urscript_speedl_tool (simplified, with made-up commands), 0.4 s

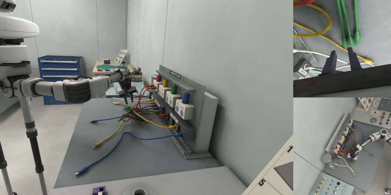R -95 385 1054, 14 91 39, -90 28 -32, 29. Base. Camera 1240, 2 32 95, 100 -5 0

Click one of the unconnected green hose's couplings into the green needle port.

speedl(in_tool([0.002, -0.012, 0.017, 0.45, 0.00, -0.14]), a=5)
rq_move(188)
set_base([0.000, 0.000, 0.000])
